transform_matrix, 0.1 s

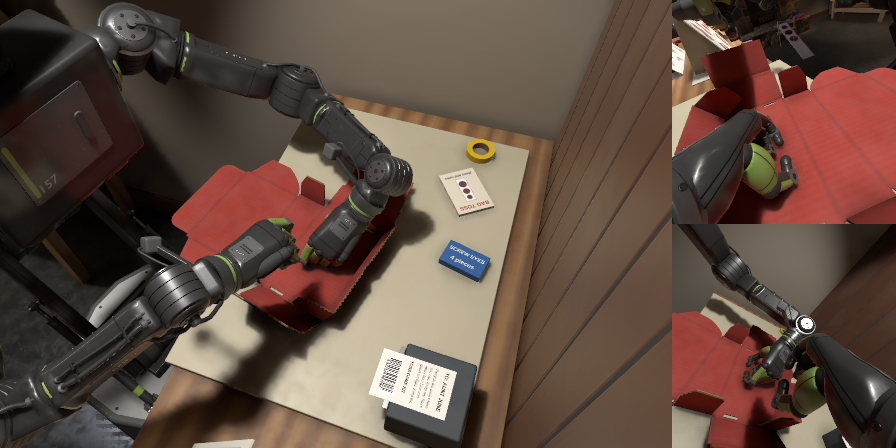R 451 77 146, 5 41 -91, 14 90 41, 6, tips 17 32 103, 18 63 103, 6 43 72, -10 40 64, -21 39 57. L 434 187 8, -42 0 -91, 1 100 0, 7, tips 19 -31 103, 18 -63 105, 6 -43 73, -10 -41 65, -21 -39 58. Base. Camera 809 -256 895, -34 47 -81, 84 54 -3
right matrix: -0.989 0.143 0.046 0.451 0.149 0.899 0.411 0.077 0.017 0.414 -0.910 0.146; gripper: 0.006; thumb: 0.017 0.032 0.103; index: 0.018 0.063 0.103; middle: 0.006 0.043 0.072; ring: -0.010 0.040 0.064; little: -0.021 0.039 0.057
left matrix: -0.908 0.011 -0.419 0.434 0.011 1.000 0.001 0.187 0.419 -0.004 -0.908 0.008; gripper: 0.007; thumb: 0.019 -0.031 0.103; index: 0.018 -0.063 0.105; middle: 0.006 -0.043 0.073; ring: -0.010 -0.041 0.065; little: -0.021 -0.039 0.058
base: 0.000 0.000 0.000

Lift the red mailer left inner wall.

right matrix: -0.994 0.102 -0.040 0.424 0.085 0.948 0.307 0.068 0.069 0.302 -0.951 0.146; gripper: 0.019; thumb: 0.017 0.022 0.106; index: 0.017 0.072 0.107; middle: 0.006 0.043 0.074; ring: -0.010 0.040 0.066; little: -0.021 0.039 0.059
left matrix: -0.904 0.009 -0.428 0.431 0.008 1.000 0.005 0.188 0.428 0.001 -0.904 -0.004; gripper: 0.012; thumb: 0.017 -0.028 0.106; index: 0.017 -0.066 0.108; middle: 0.006 -0.043 0.072
